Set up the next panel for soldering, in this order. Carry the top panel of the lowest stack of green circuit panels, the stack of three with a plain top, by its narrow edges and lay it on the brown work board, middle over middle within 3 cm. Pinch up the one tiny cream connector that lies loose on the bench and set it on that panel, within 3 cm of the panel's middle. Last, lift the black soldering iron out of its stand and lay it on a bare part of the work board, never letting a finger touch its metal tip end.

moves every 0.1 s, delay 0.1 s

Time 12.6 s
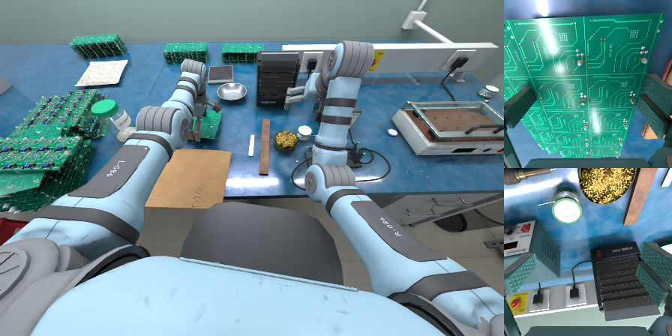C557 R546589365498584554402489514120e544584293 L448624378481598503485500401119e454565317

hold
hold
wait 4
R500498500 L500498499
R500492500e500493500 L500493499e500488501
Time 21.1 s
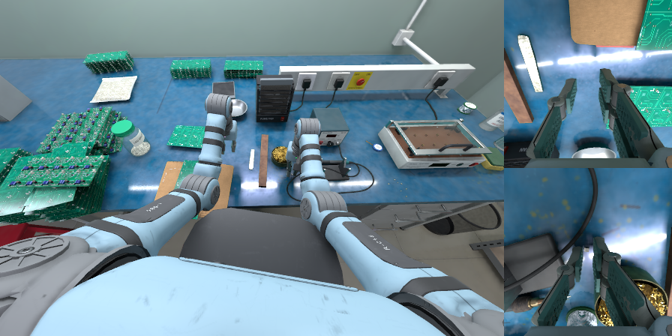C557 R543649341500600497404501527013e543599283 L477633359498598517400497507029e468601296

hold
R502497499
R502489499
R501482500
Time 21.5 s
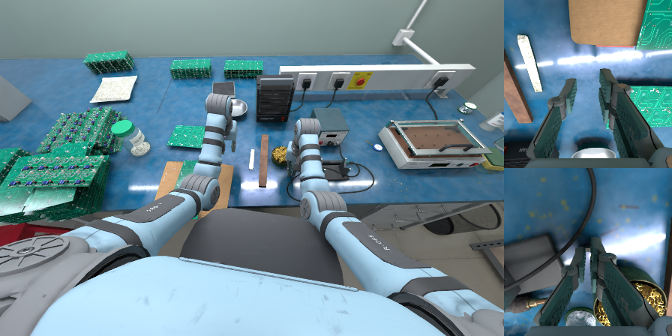C557 R543648341500600497404501527006e543599283 L477633359498599517400496507029e468601295

R500480500
R499485500
R500492500
R500498500
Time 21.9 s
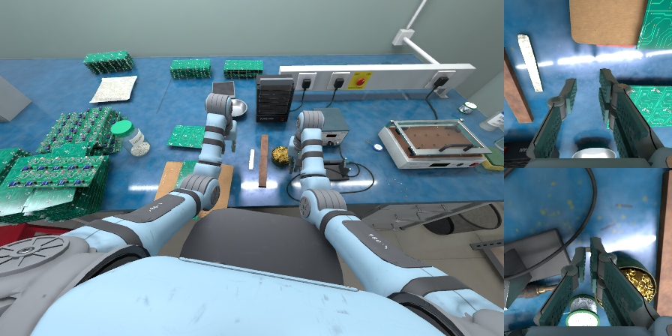C557 R543641341500600497404501527006e542598284 L477633359498599517400497507029e468601295

hold
hold
R492496502497500501500
R483491505495500503500
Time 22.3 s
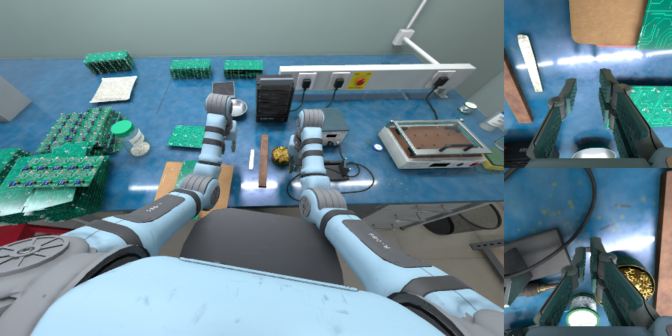C557 R543641341500600496404501527006e542596285 L477633359498599517400496507029e467601295

R473489510495500505500
R466490514496500507500
R463494518500500509500
R463500520505501510500
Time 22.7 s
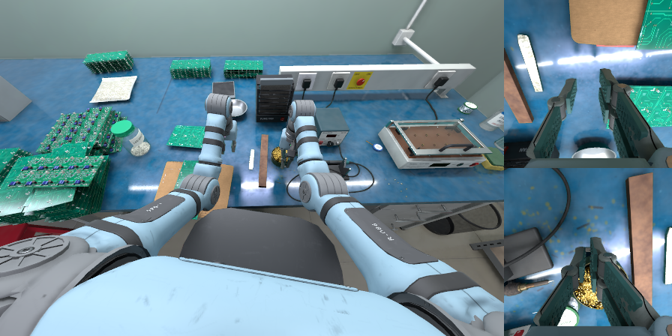C557 R531637345493599489404496527006e541584293 L477633359498598517400496507029e468601295

R464504520508501510500
R467507519509500509500
R475512515508500506500
R484517510507500503500
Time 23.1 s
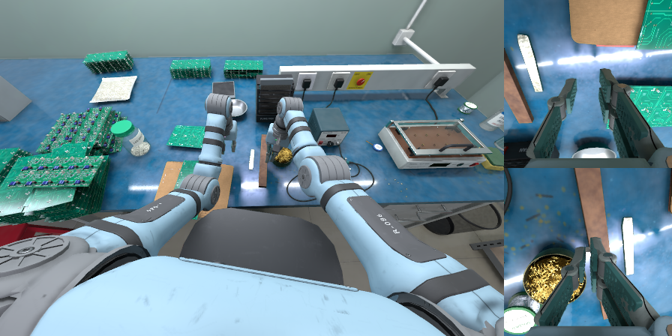C557 R519639352482598497405484526006e539578295 L477633359498598517400496507029e468601295

R493516505
R498512503503500501500
R500507502
R500503501501500500507
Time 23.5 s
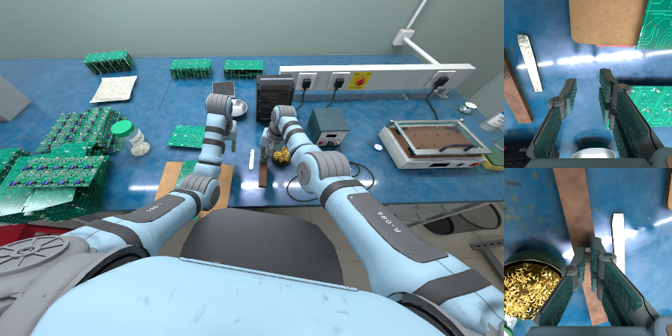C557 R515645354480598503405480525006e538577295 L477633359498599517400496507029e468601295

hold
hold
hold
hold
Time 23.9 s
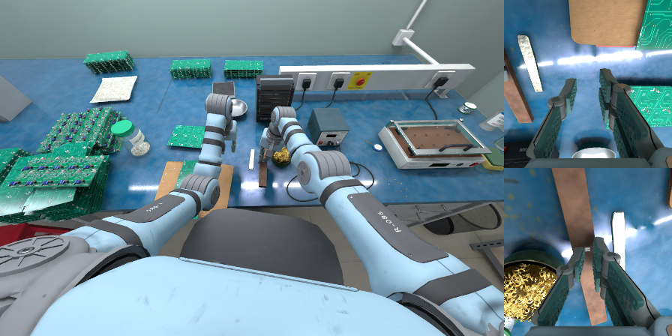C557 R514645355480598503405480525012e538576296 L477633359498598517400497507029e468601296

hold
R503493500
R507484499499501500500
R514479500498504499500
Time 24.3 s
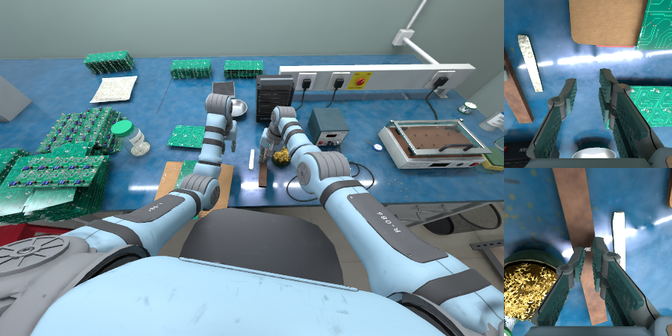C557 R515644355480598503405480525013e538578295 L477633359498598517400496507029e468601295

R521478500497509497527
R529478500497515494500
R535480499497519491500
R539481497497522490500
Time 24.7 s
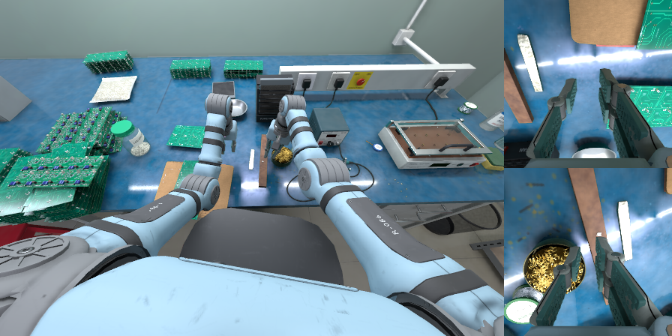C557 R523635355484599503408484537027e539581294 L477633359498599517400497507029e468601295

R539482496496523490500 L502500500
R540485496496524493500 L510501500499501500500
R542489497498524496500 L520502499497502499500
R545494497500525499500 L528504498495503499500
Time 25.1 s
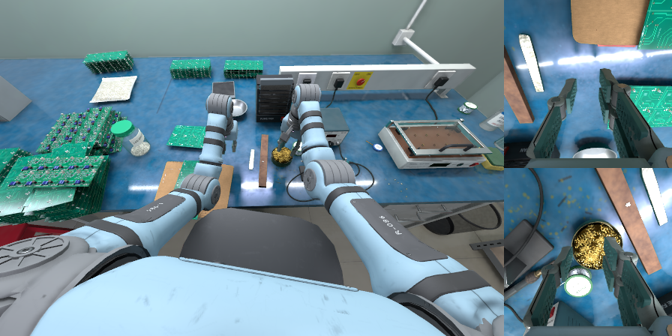C557 R541627354497600502427497568040e546583294 L480633359498599516400497508029e470599296

R545498497501525501500 L531504498494503500500
R545500497501524502500 L532503498495504500500
R545500497502524501500 L532503498495504499500
R544499498502524501500 L532504498495504499500
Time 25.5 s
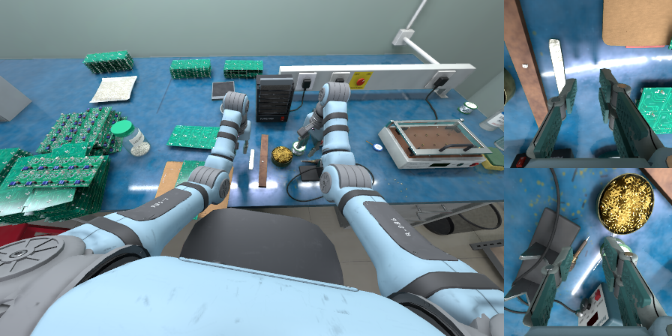C557 R559626352496600504455494589040e557587292 L492635358498600508401497513029e477592298

R543499498503524501500 L532504497495503499500
R542500498503523501500 L532503497495503499500
R539500498503522500500 L532503496496503499500
R530499499502517500500 L529502494496503499500
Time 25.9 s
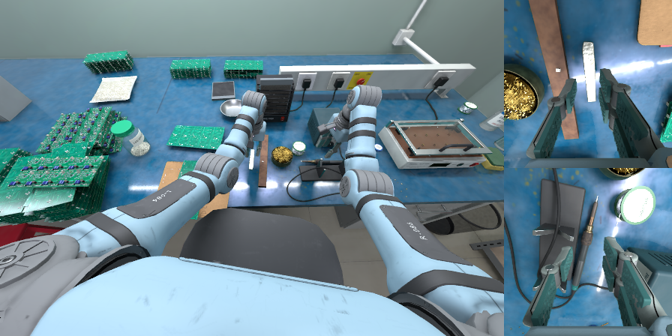C557 R577626352496599510487490599040e569588290 L505637357499600500402499517029e482581302

R521499500502512500500 L523502494497503499500
R510499500 L513501496
hold
hold
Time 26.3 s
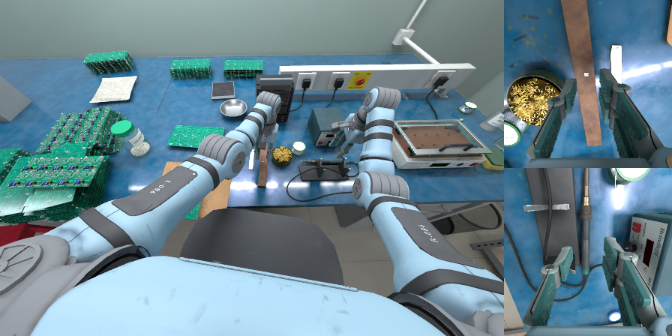C557 R584626352498599512502488599040e572588289 L513638355498600496402499520029e485574304

hold
hold
hold
L500507501501500500483
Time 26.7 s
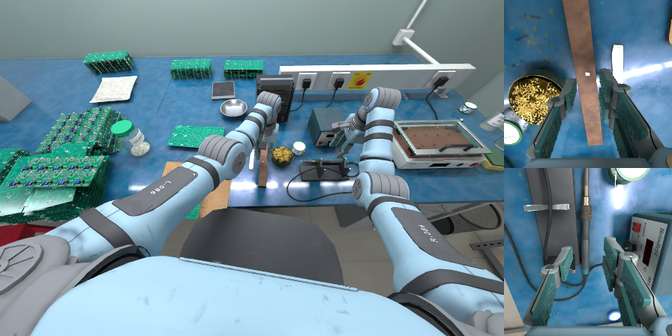C557 R584626352498599512501488599040e572588289 L513637355499600497402500520029e485575304

L500514501502500499500
L500517501502500499500
L501515501502500499500
L501512501
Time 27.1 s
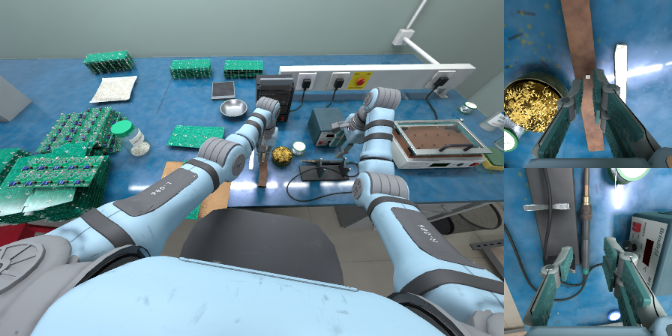C557 R584626352498599512501488599040e572588289 L513643355500600498402500520012e485576304

L500510500501500500500
L500505500
Le500503499
L500504500500500500494
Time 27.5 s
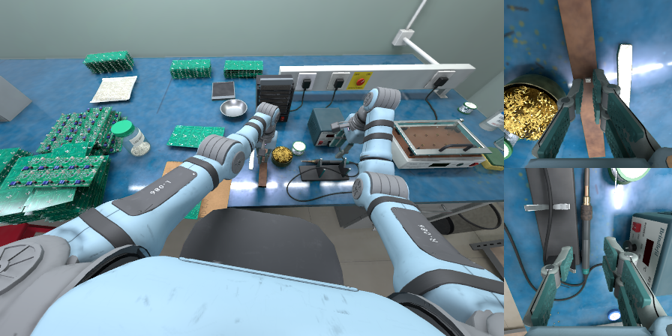C557 R584626352498599513501487599040e572588289 L514646356500600500402500520012e485575305

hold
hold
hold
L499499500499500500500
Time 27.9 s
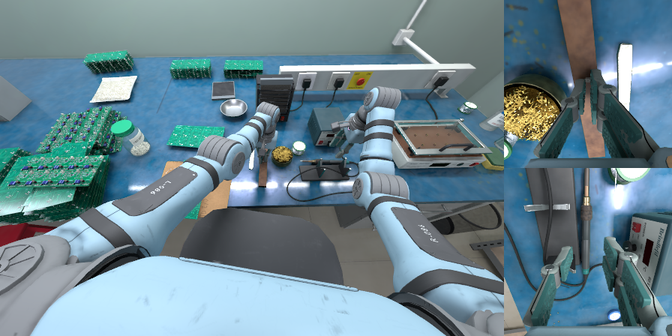C557 R584626352498599513501487599040e572588289 L514646356500600500402500520005e485575304

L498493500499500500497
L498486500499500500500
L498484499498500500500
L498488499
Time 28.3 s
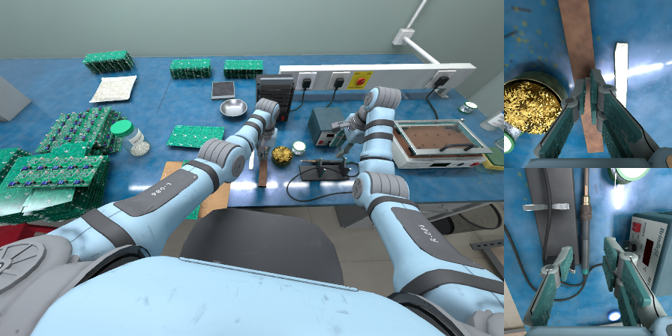C557 R584626352498599512501488599040e572588289 L513641355500600498402500520006e484577304

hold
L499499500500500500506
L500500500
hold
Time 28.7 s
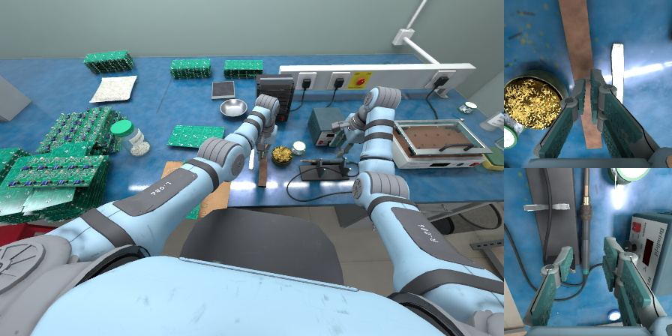C557 R584626352498599512501488599040e572588289 L513640355500600498402500520006e484576304

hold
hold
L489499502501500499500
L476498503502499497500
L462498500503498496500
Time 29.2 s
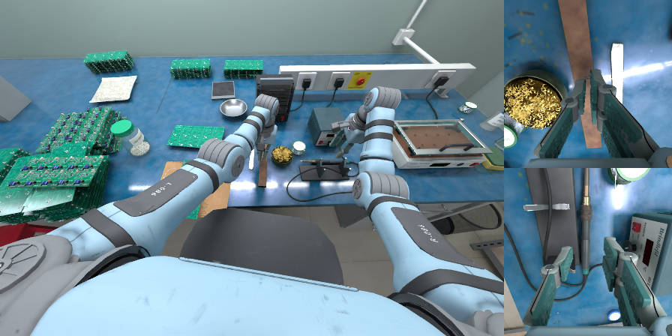C557 R584626352498599512501488599040e572588289 L510639356501600499402501520002e482583302

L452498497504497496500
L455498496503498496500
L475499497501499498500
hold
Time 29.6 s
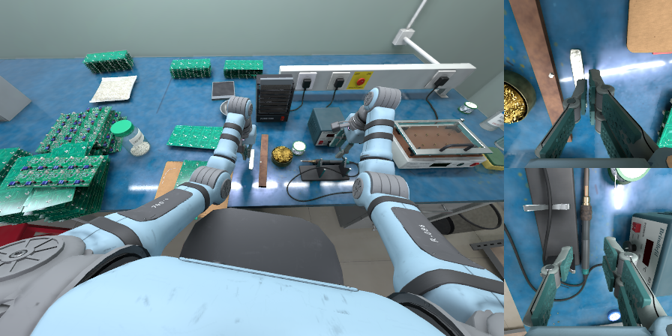C557 R584626352498599512501488599040e573588289 L493638355508600504402507517002e473597297

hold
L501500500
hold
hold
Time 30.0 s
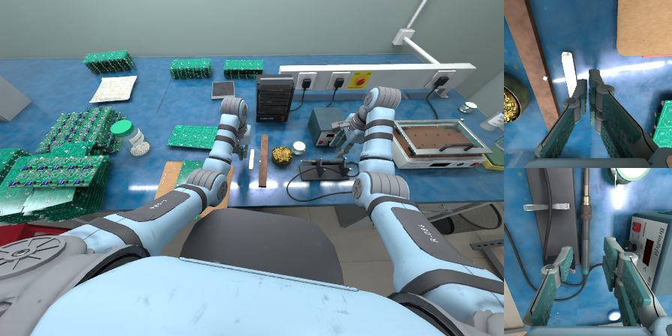C557 R584626352498599512501488599040e572588289 L492638355508600504402507517002e473597297

L505500499499505500520
L511500499499511501500
L517501499499516502500
L520501499498518502500
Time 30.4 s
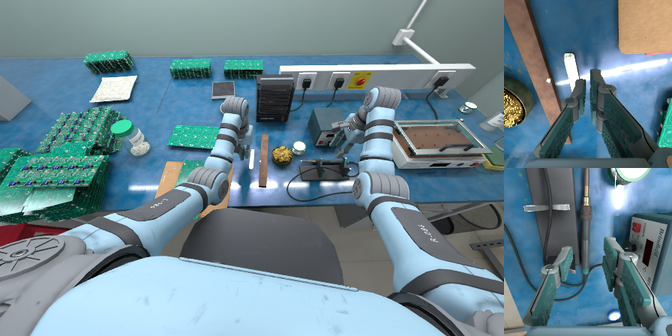C557 R584626352498599512501488599040e573588289 L495638355507600502403507524011e474595298

L521500499498519502500
L521500499499519502500
L521500499499520503500
L520500500499519503500
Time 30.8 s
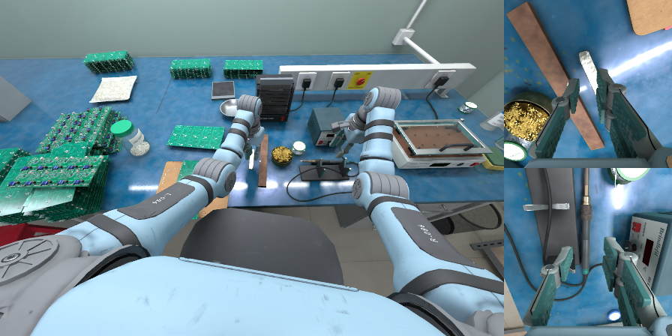C557 R584626352498599512501488599040e572588289 L503639354504600498413504549022e479588300

L517500500499516502500
L512500500500511501500
L507499500500506500500
hold
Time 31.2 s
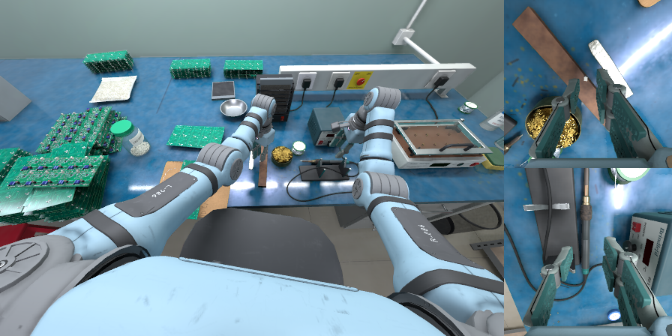C557 R584626352498599512501488599040e572588289 L510639354499600496427502569022e484578303

L500500500
hold
L500501500501500500491
L501508500
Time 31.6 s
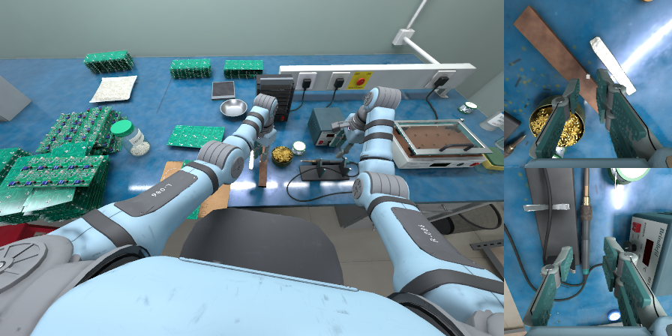C557 R584626352498599512501488599040e572588289 L511639354499600496428502569022e484578303

L501516500502501499500
L500517500
L500513500
L500507500
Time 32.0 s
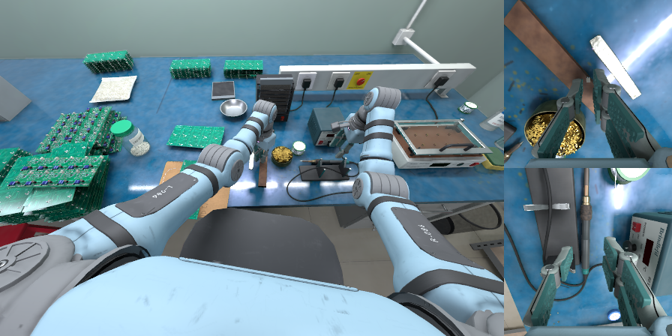C557 R584626352498599512501488599040e572588289 L511644354500600498429501570013e484580302

hold
L500503500500500500487
hold
hold
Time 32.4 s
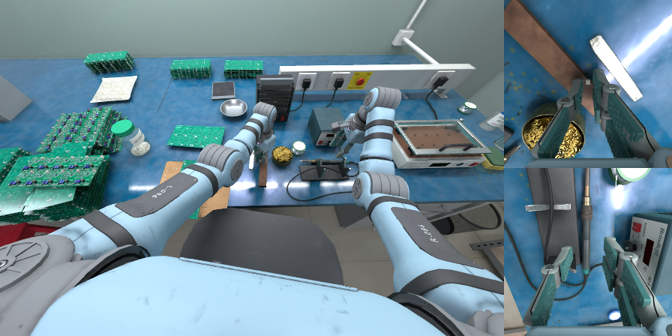C557 R584626352498599513501487599040e572588289 L511645355500600499428501570005e484581303

hold
hold
hold
L501499499
L501494499498500500500
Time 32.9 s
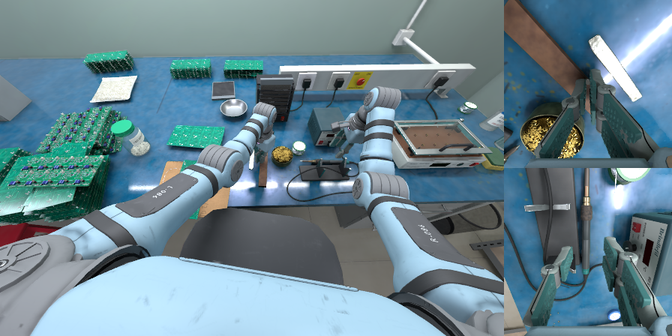C557 R584626352498599513501487599040e572588289 L511645355500600499428501570004e484581302

L500489500
L499486500498500501500
L499490499
L500495499
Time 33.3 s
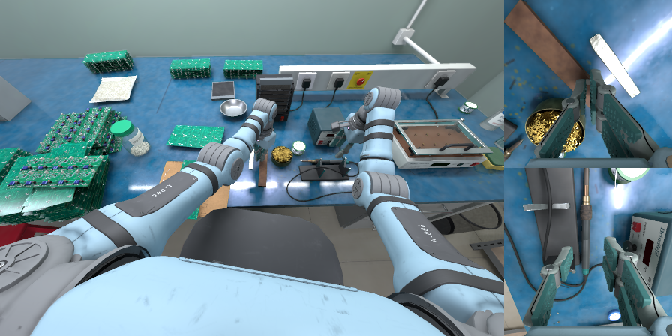C557 R584626352498599512501488599040e572588289 L511642355500600497428502570004e484579303

hold
hold
hold
L489499501501497498500
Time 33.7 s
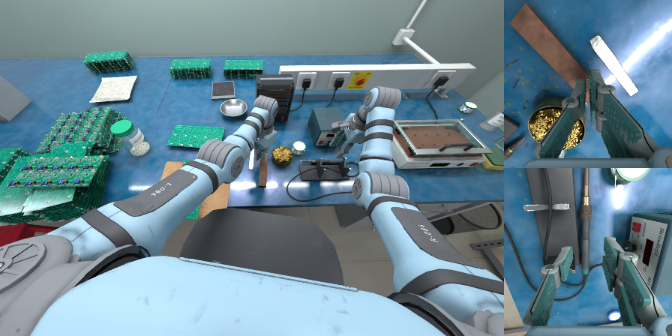C557 R584626352498599512501488599040e572588289 L511641354499600496428502570004e484578303

L476498501501494497500
L462498498502491495500
L453497496502488495500
L448497496503487494500
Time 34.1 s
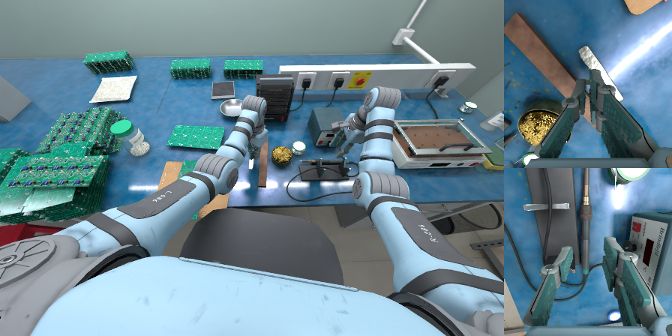C557 R584626352498599512501488599040e572588289 L500639355506600500422505563004e476594298

L447497497503486494500
L447497496503487494500
L446497495503486493500
L447497493502487493500
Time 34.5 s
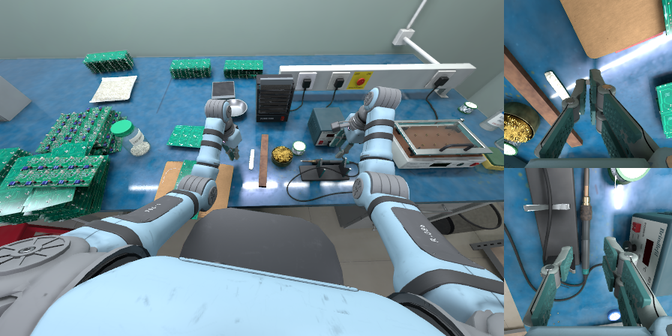C557 R584626352498599512501488599040e572588289 L479638353515599508412510547004e458605294

L447496490502487494500
L449496483501487495500
L451496475500486496500
L455497467499487498500
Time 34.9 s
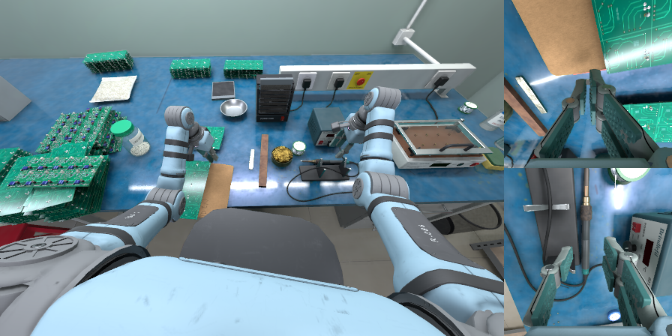C557 R584626352498599512501488599040e573588289 L458636348521597515406516530004e434610286

L458497462497487500500
L463500461496489501500
L469505464494491503500
L478513469493494506500
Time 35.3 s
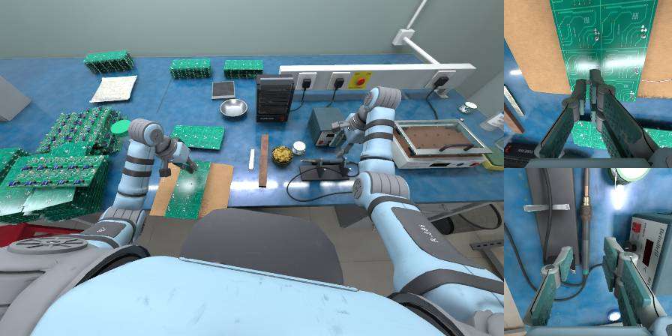C557 R584626352498599512501488599040e573588289 L441635333518597516402516513004e413608273

L487519476492497508500
L494519486494499506500
L498514495496500503500
L500508499
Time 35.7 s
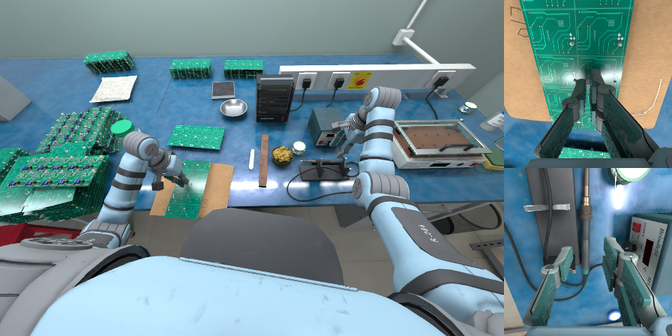C557 R584626352498599512501488599040e572588289 L436642325510599508401509507004e413610269

L500502499500500501510
L499500499501500501507
hold
L500500500500500500500
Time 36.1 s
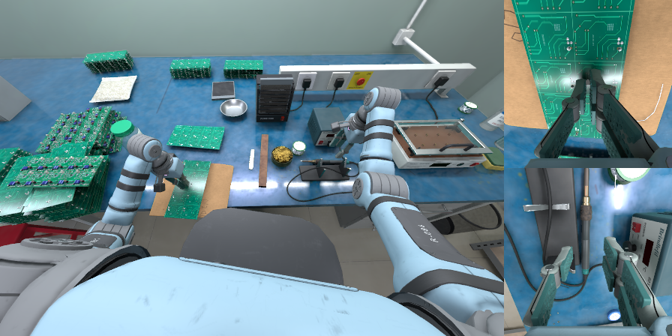C557 R584626352498599512501488599040e572588289 L436644325509599508401508508004e414611268

hold
hold
L500500500
hold
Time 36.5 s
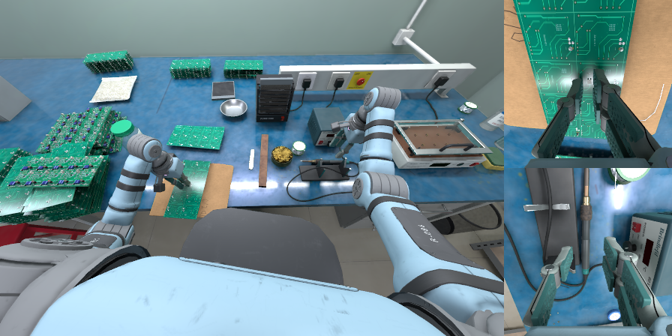C557 R584626352498599512501488599040e572588289 L436643325509599508401508508013e414611268

hold
R500508501499500500483 L500490500501500498500
R500517502 L503479501502500496500
R500525503498500500500 L512474505503501493500
R500529504498500500500 L523475508503501489527
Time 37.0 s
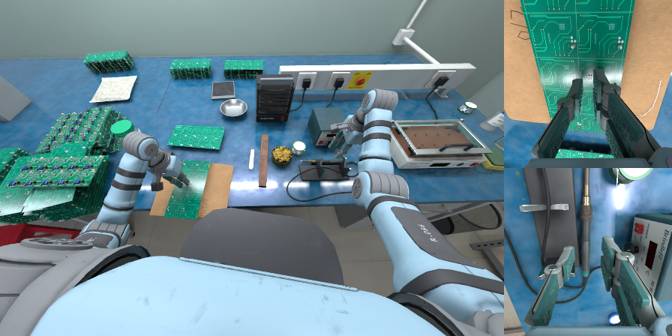C557 R584630352498599511501489599023e572588289 L437638325512599510401511508013e411608270

R500527503 L528483511501502488500
R501524502 L529490513500503488500
R501519501500500500500 L532494515500503488500
R500516501 L536494517500503487500
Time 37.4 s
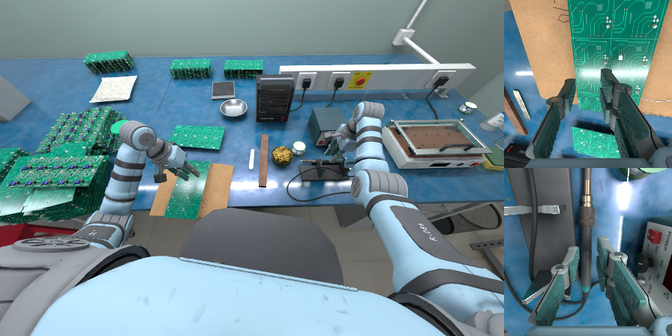C557 R584641353498600509501491600023e571587290 L448632330528595511404527511040e417608276

R500510502 L540494519499503488500
R500505504 L542494520499503489500
R501503505 L544493520499502490500
R500504505 L547493519498502490500
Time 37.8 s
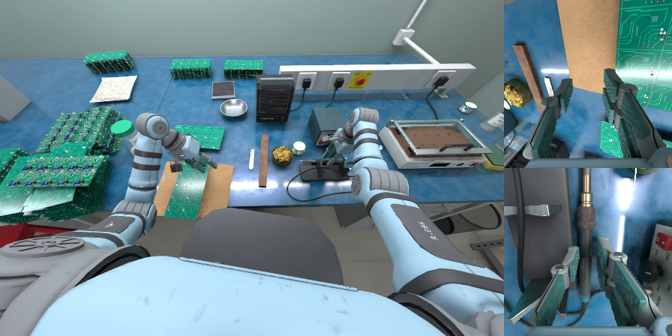C557 R584645355498600509501491600023e571584292 L465629338544590507411542514040e432609285

R500507504 L549494518497502491500
R500510503 L552495516497503493500
L553495514496503494500
R501510501500500500477 L553495513495502494500
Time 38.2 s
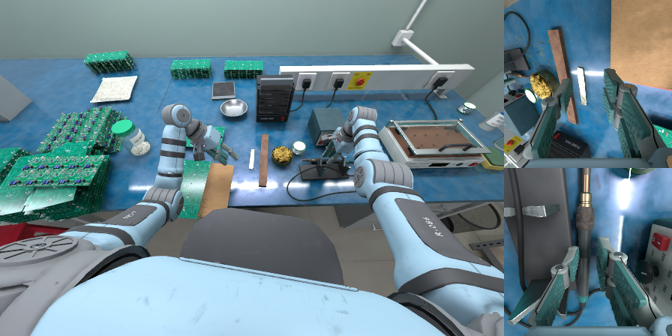C557 R585645356498600509501491600023e572581294 L486627345554584501417553516040e450606294

L551495512495501495500
L549495511495501496500
R500509502 L540496508496501497500
L529497505497500497500
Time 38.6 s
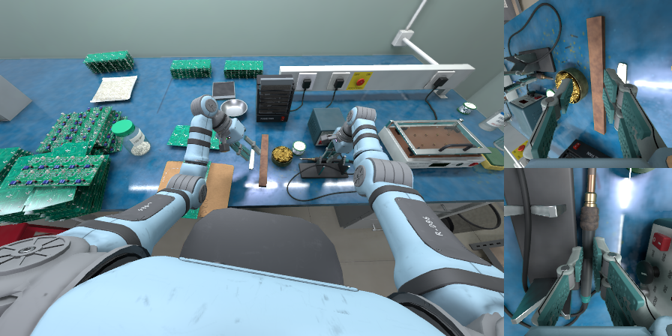C557 R585645356499600508502492600012e571581294 L504625348559580493421559514040e461601298

L517499504
hold
L501501502500500500500
hold
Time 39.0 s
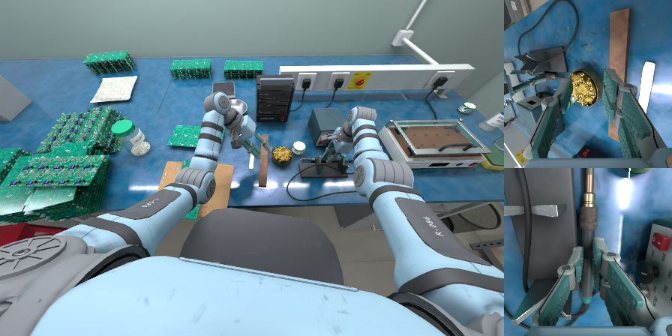C557 R585645356498600509502491600012e571581294 L511624349561579491422562512040e465598300

hold
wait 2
L502502504
L502503505
hold
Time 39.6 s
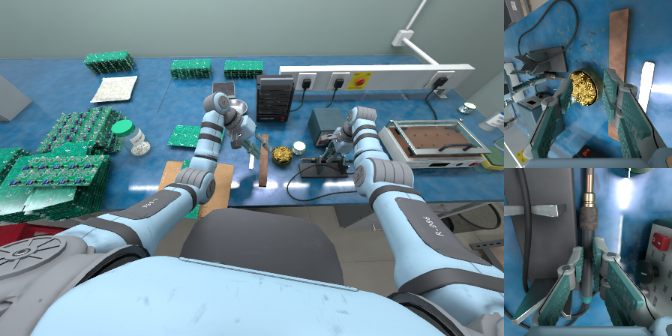C557 R585645356498600509502491600012e571581294 L511624350561579490422562512040e465598300

hold
hold
R501506501500499500510
R501503501500499500526
R500502500
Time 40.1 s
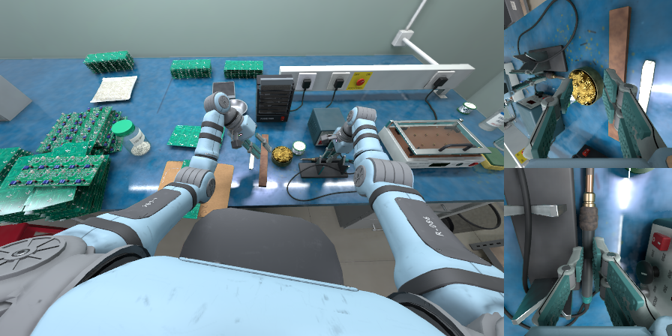C557 R585645356498600509501491600015e571581294 L511624350561579490422562512040e465598300

R500502496
R500502494
R500501495
R500500496
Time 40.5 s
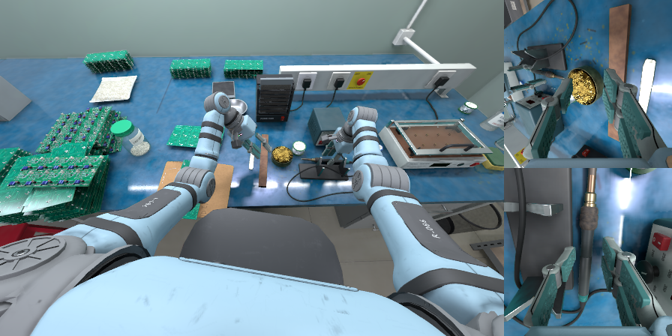C557 R584645355498600509501491600037e571585291 L511624349561579490422562512040e465598299

R500498498
R500494500
R500490502
R500491503
